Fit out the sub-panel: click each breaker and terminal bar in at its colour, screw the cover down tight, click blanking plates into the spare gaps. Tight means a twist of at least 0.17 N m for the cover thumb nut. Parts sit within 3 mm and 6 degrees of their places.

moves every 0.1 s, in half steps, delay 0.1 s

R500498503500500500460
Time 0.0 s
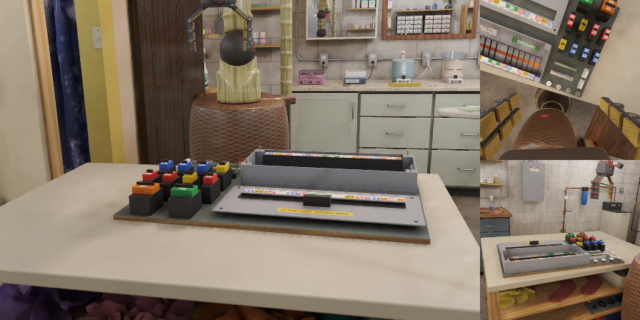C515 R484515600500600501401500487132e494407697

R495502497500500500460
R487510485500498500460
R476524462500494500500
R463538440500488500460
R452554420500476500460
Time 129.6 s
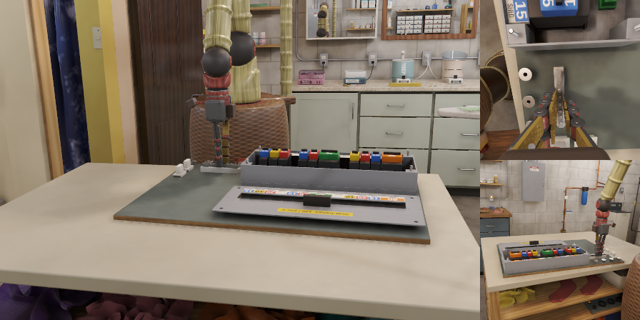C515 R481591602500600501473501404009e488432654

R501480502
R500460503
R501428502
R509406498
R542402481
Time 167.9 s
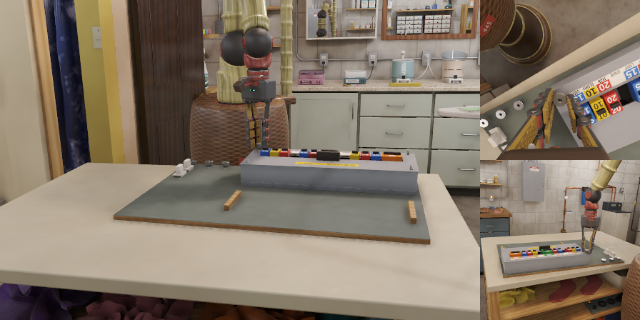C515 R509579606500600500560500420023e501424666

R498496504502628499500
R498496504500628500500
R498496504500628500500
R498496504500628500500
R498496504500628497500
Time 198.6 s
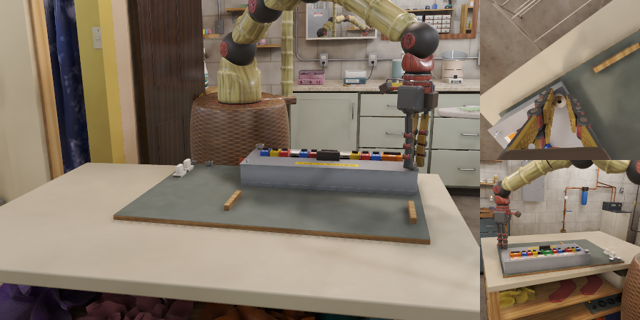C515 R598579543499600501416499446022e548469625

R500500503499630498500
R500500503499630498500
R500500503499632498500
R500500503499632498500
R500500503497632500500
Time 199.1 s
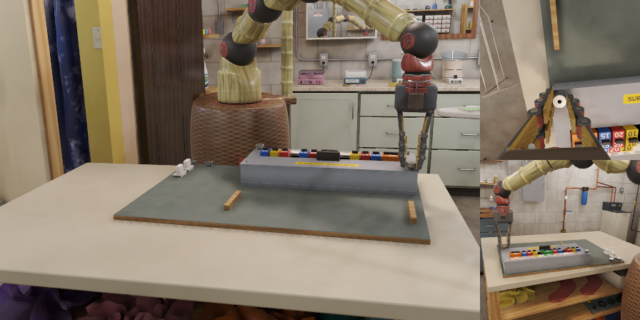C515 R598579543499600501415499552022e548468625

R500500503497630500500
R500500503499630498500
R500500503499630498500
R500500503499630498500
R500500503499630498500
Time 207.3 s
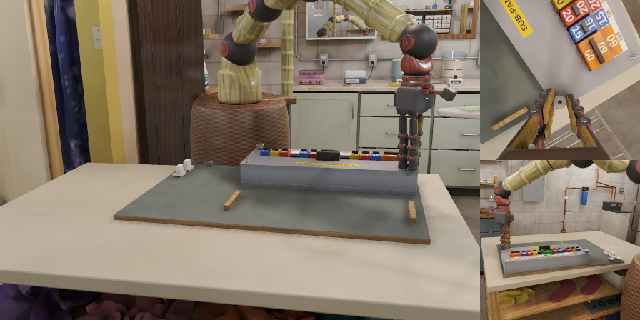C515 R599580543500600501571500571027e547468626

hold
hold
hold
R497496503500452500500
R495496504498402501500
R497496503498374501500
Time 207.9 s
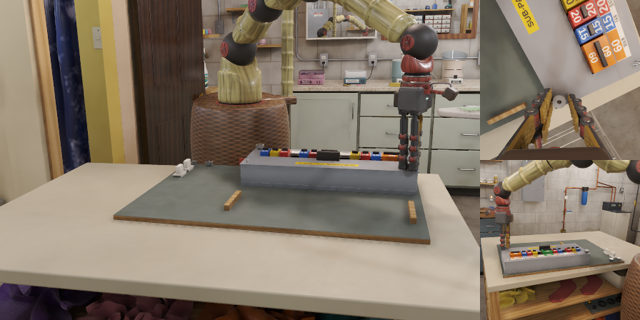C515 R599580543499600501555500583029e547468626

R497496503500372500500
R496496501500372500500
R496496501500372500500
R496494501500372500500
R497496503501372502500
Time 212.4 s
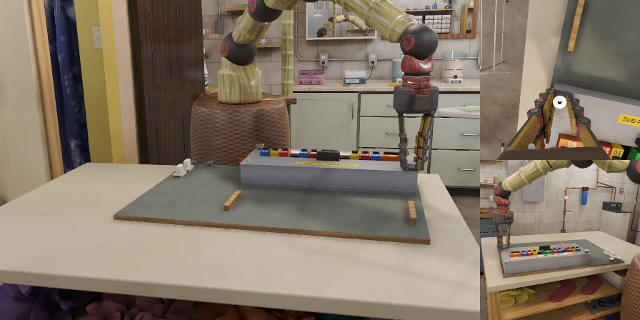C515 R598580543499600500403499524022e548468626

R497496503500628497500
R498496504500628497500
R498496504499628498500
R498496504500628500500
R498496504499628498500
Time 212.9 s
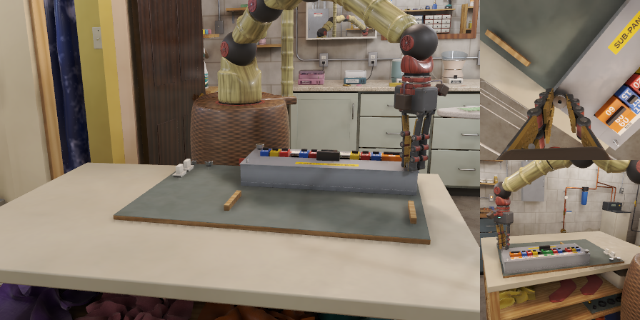C515 R598580543499600500477500597022e547468626

R498496504499628498500
R498496504499628498500
R498496504500620500510
R498496504500580500507
hold
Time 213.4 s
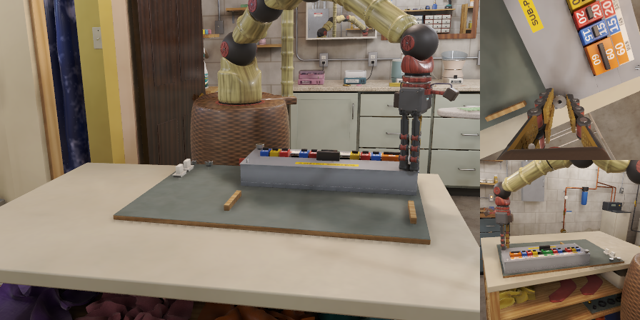C515 R598580543499600500569501573022e548468626

R497496503499506498500
hold
hold
hold
hold
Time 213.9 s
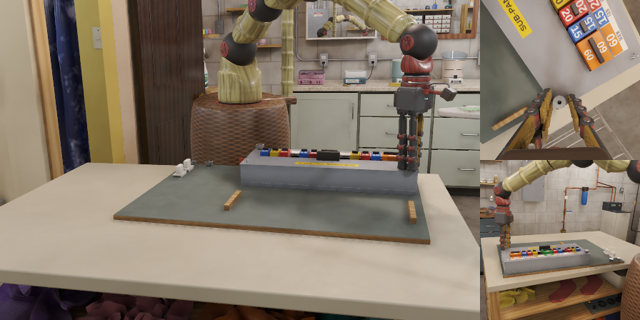C515 R598580543499600500571501571029e547468626

hold
R497496503500450500500
R497494503500402500500
R497496503500374500500
R497496503500372500500
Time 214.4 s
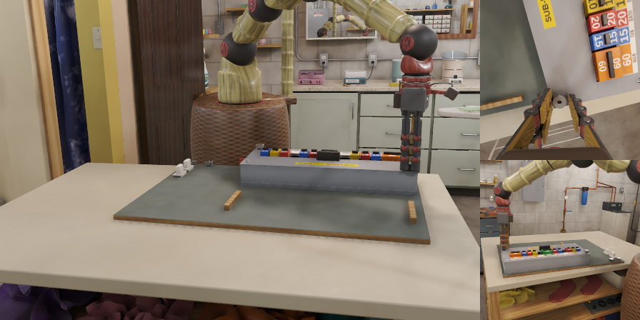C515 R598580543500600500525500597029e547468626

R497496503501370502500
R497496503501372502500
R497496503500372500500
R496496501500372500500
R496494501500372500500
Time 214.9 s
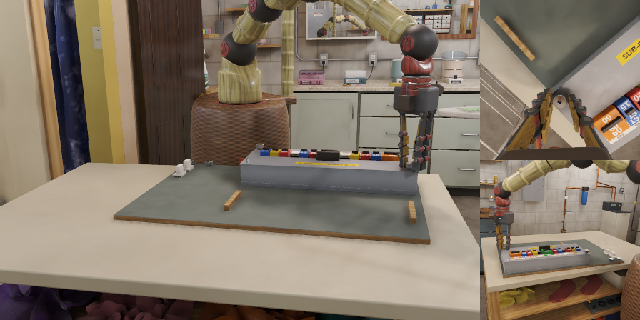C515 R598580543499600500432499574029e547468626

R498494501500372500500
R498496501500372500500
R498496501500378500482
R497496503500414500500
R497496503500456500500
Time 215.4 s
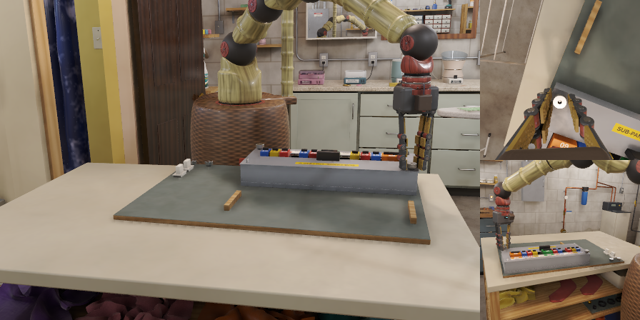C515 R598580543499600500404500471028e547468626

R497496503500492500500
R498496501500514500500
R497496503500554500500
R497496503499592498500
R497496503499614498500
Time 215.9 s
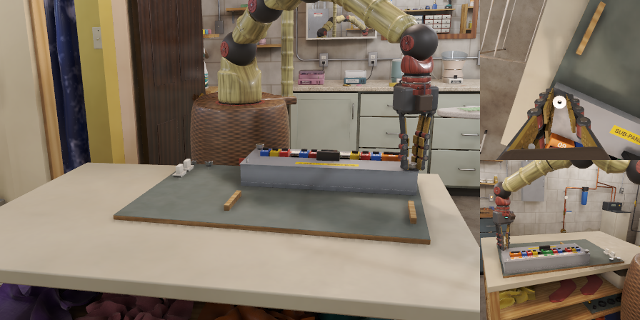C515 R598580543499600500400499499022e547468626

R497496503499618498500
R498496504500618500500
R498496504499618498500
R498496504499618498500
R498496504499614498500
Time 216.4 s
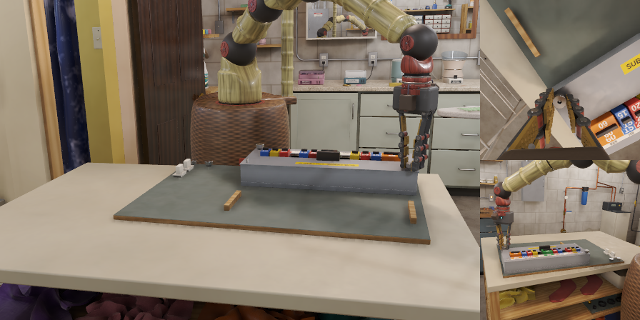C515 R598580543499600500446499584021e547468626

R497496503499600498500
R497496503499578498500
R497496503500548500500
hold
hold
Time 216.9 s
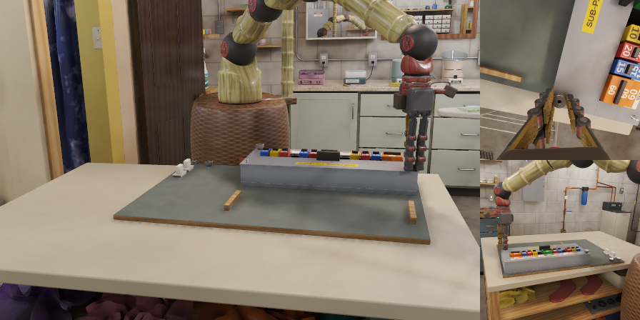C515 R598580543499600500499500600021e547468626

hold
hold
R497496503500522500500
R497496503499540498500
R497496503499536498500
hold
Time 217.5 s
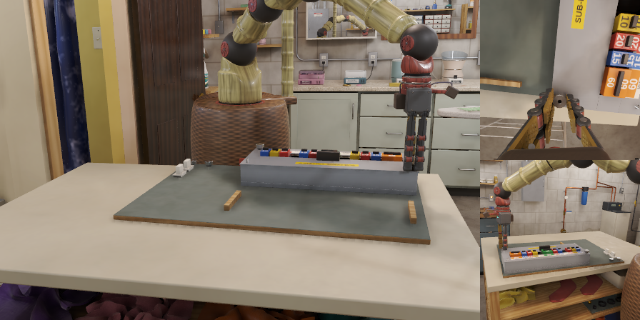C515 R599580543500600500517500599021e547467626

hold
hold
R495496504501502502510
R495496504501502502507
hold
R495496504500500500500
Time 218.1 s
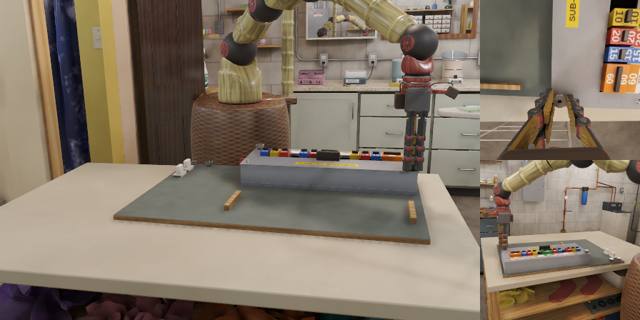C515 R599580543499600500519500598021e547468626

hold
hold
hold
hold
R498488501
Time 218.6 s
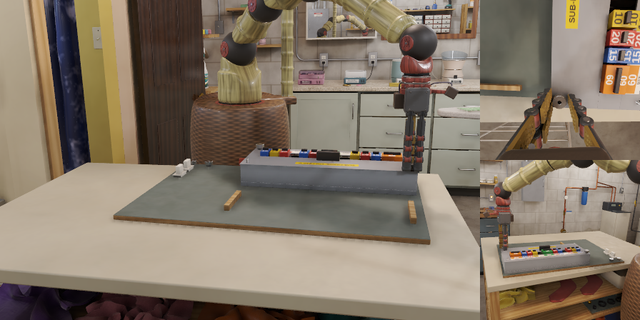C515 R598580543499600500519500598028e547468626

R497472503
R483456511500498500509
R458450527500496500500
R426460546500488500500
R399476560500474500500
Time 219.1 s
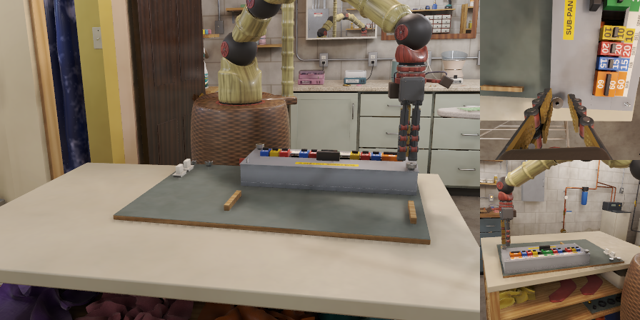C515 R591572547499600500516500599032e542457630

R384492570500456500500
R380498571501440502500
R381498570501428502500
R381498570501420502500
R380496571501416502500
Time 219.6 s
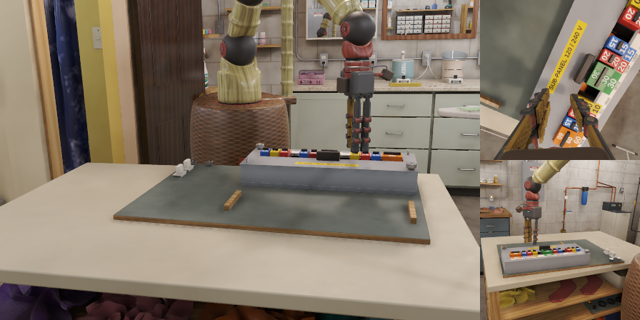C515 R563572565500600499464501593037e526439643

R380496571501416502500
R380496571503418503500
R380498571503418503500
R381498570501416502500
R381498570501416502500
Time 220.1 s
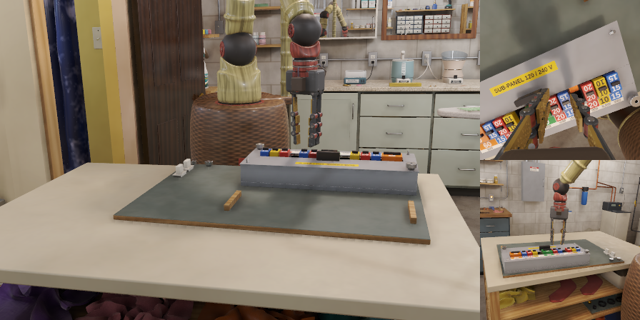C515 R533572582501600500412501547037e512428655

R380496571501418502500
R380496571500418503500
R380498571500416503500
R380498571501416504500
R379502570503420503500
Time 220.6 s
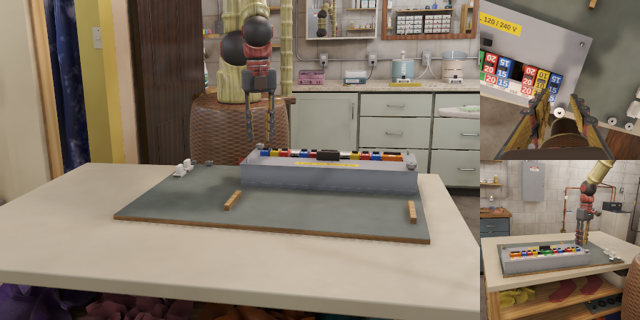C515 R504572600501600500403501477037e499422668

R380506568501424502500
R382516567501434502500
R388528565500450503500
R407540554500468503500
R432550541501484504500
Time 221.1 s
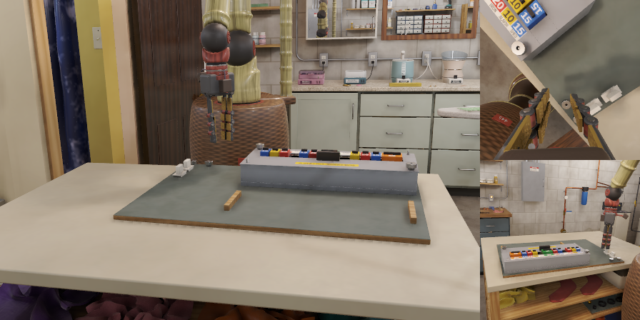C515 R477577616502600500426501433037e488421674

R458550525503494503500
R478542511
R491526502
R497510503
hold
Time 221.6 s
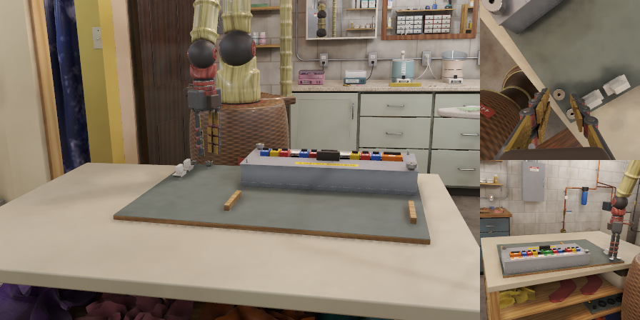C515 R471586620501600501428502431037e484425668

hold
hold
hold
hold
R501498502
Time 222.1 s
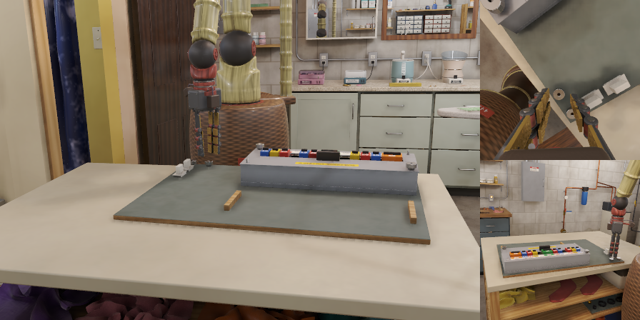C515 R471586620501600501428501431037e484425668

R503500500
hold
hold
hold
R500512503498498501500
R499530506498496501485
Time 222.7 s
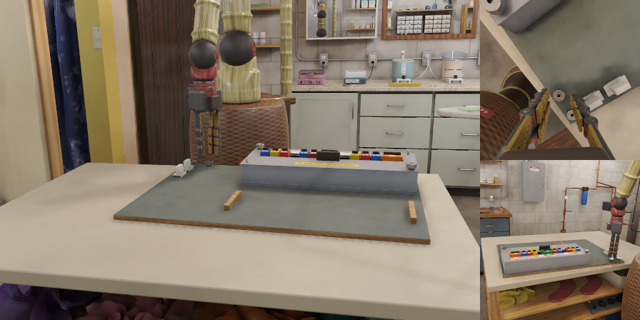C515 R471587619500600501428501431037e484426667

R499538506500496500500
R498532501500498500480
R500518500
hold
hold
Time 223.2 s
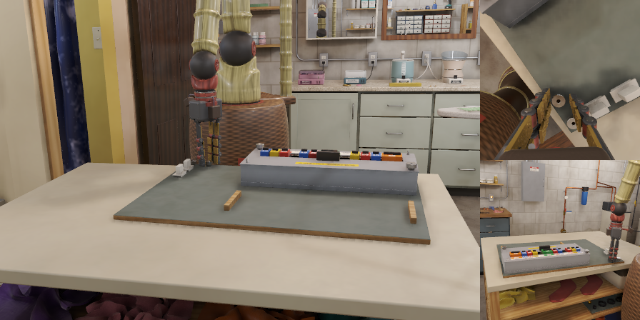C515 R471595620500600501429501429028e483430662

hold
hold
R498494501
R498480501500500500494
R502462499
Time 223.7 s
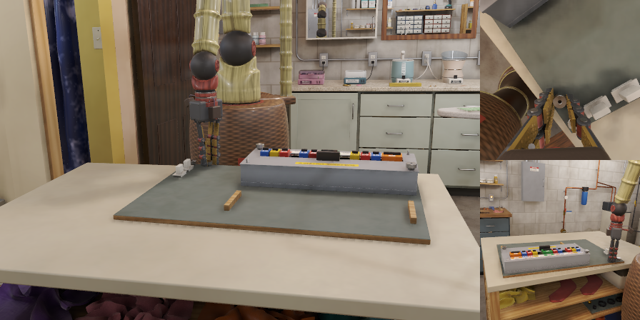C515 R471594620500600501429501429022e483429663

R509434492500496500500
R516416482500488500500
R523414462500462500500
R530432449502436499500
R534452441502418499500
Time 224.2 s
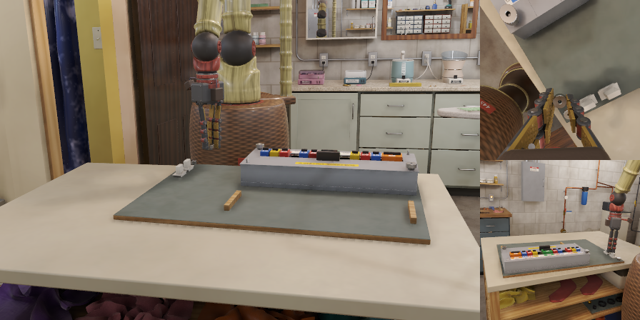C515 R474579616500600500437500422022e487422672

R535468439500410500500
R537478441499408498500
R535484442499408498500
R535490442499408498500
R535494439499408498500
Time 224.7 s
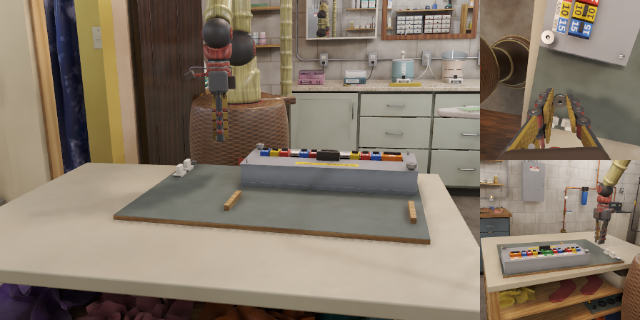C515 R484571599500600501516501401022e491423665

R537496438499408498500
R537496438499408498500
R537496438499408498500
R535496439499410498500
R537496438497422500500
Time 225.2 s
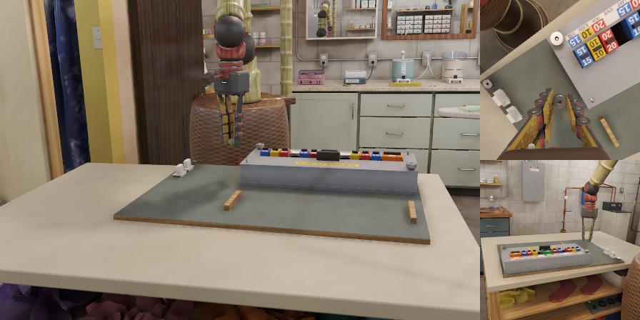C515 R493571583500600502582501442022e495427655

R537498438497438500500
R532500450497462500500
R520504468500482500500
R508502488
hold
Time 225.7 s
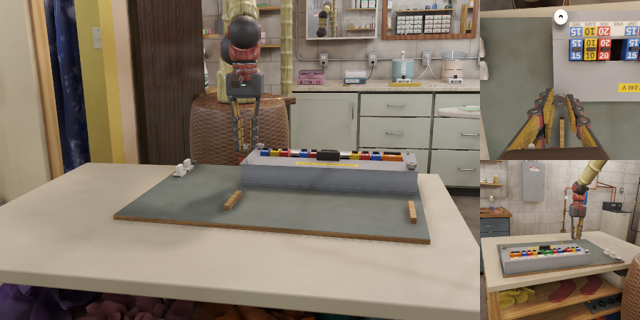C515 R500572571499600501597501477022e498431648

hold
R497496503499500498500
hold
hold
hold
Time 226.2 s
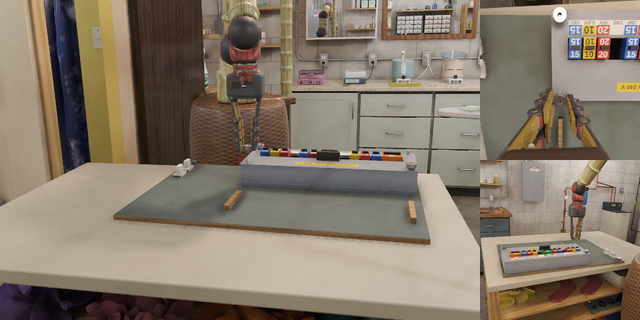C515 R500572570500600501597500477022e498431648

R498506501
R498514501
R498518501
R498512501
R500510503
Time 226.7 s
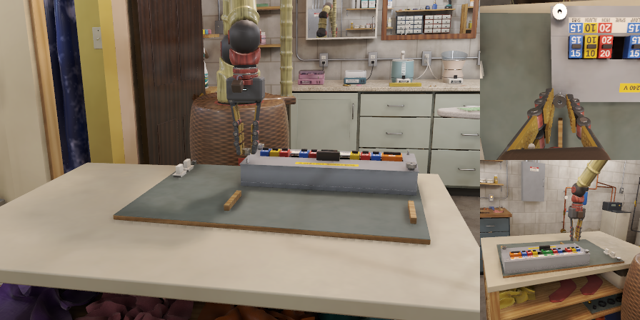C515 R500575570500600501597500477022e498433646

R498508504
R500508503
R498508501
R498508501
R498506501
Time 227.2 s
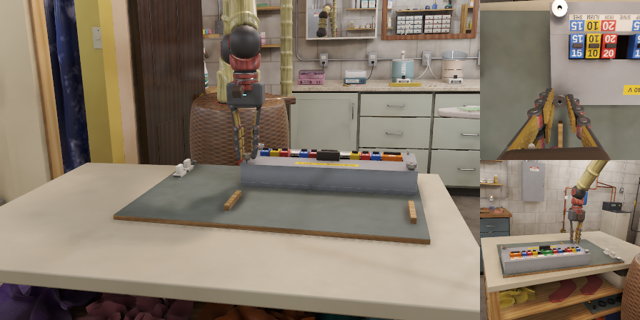C515 R500578570500600501597500477022e498434644

hold
hold
R500500500500550500500
R500500500500600500500
R500500500500628500500
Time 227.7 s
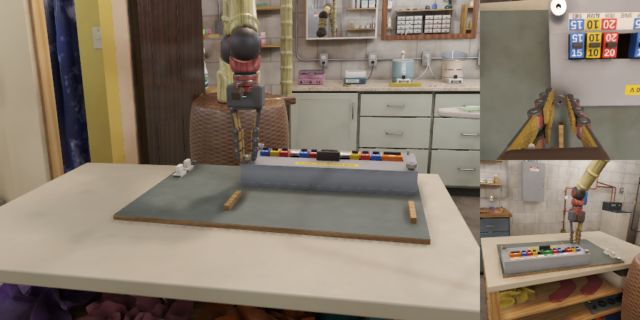C515 R500579570500600501591501458022e498435644

R500500500500630500500
R500500500499630498500
R500500500499630498500
R500500500500630500500
R500500500500632500500
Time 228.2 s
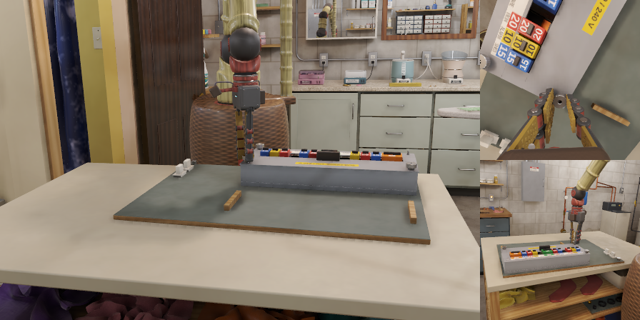C515 R500579570500600501503501400022e498435644

R500500500499632498500
R500500500499630498500
R500500500500630500500
R500500500500630500500
R500500500497632500500
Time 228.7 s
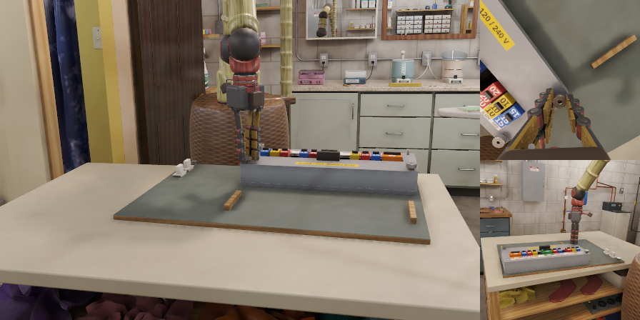C515 R500579570500600501412500453022e498435644

R500500500497632500500
R500500500499632498500
R500500500500630500500
R500500500500630500500
R500498500500630500500
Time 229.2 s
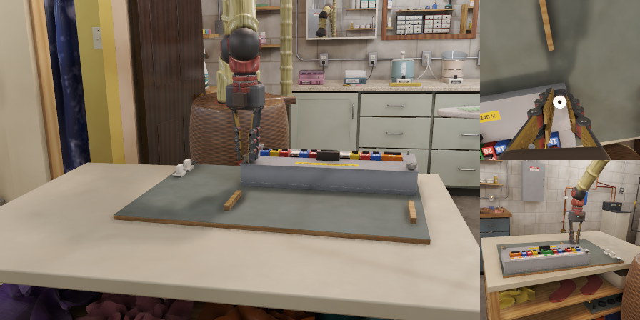C515 R500579570500600501419499558022e498435644

R500498500497632500500
R500498500497632500500
R500498500497630500500
R500498500500630500500
R500498500500630500500
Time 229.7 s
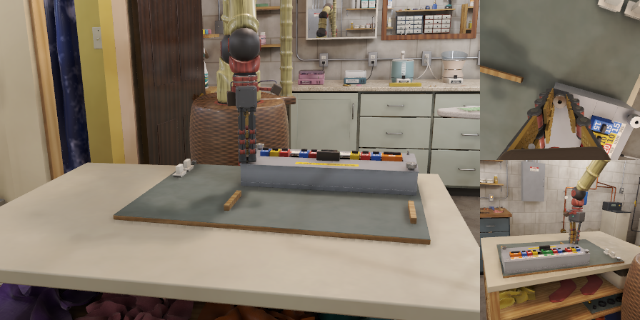C515 R500579570500600501516499599022e498435644

R500498500500632500500
R500498500497632500500
R500498500498624501510
R500498500500582500507
hold
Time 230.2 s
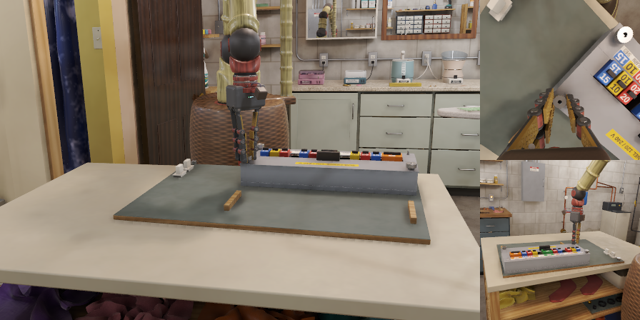C515 R500579571500600501592500540022e498435644

hold
hold
hold
hold
hold
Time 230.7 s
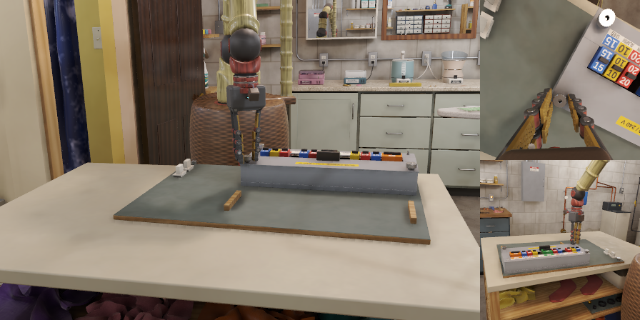C515 R500579570500600501597500526029e498435644

hold
hold
R497496503
hold
hold
hold
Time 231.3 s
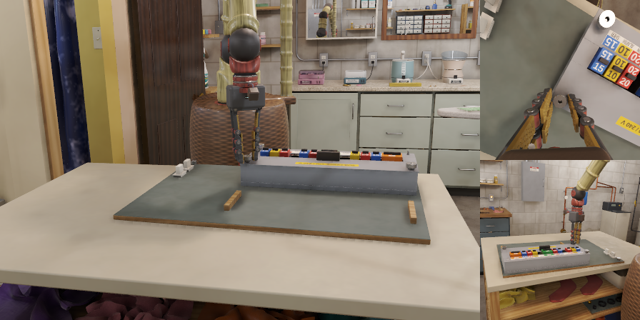C515 R500579570500600501597500526029e498435644

R500498503500452500500
R500498503500402500500
R498498501500374500500
R497496503499372498500
R497496503499372498500
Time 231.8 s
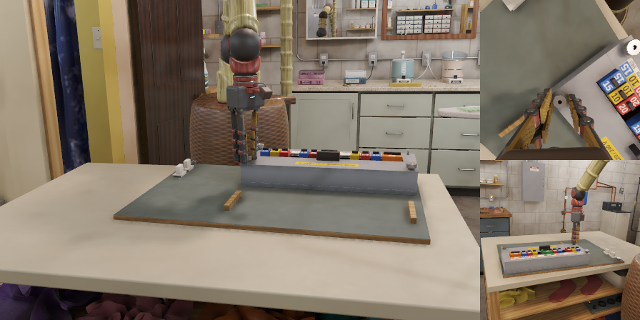C515 R500579570500600501562499578029e498435644

R497496503500372500500
R498496501500372500500
R500498500500372500500
R500498500500372500500
R498498501500372500500
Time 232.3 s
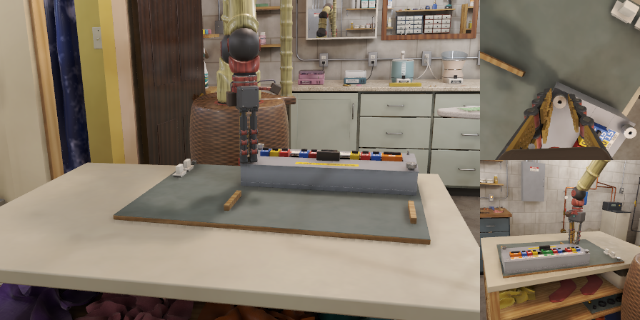C515 R500579570500600501458499591029e498435644

R500496503500372500500
R500496503500372500500
R500496503500372500500
R498498501500372500500
R498498501500372500500
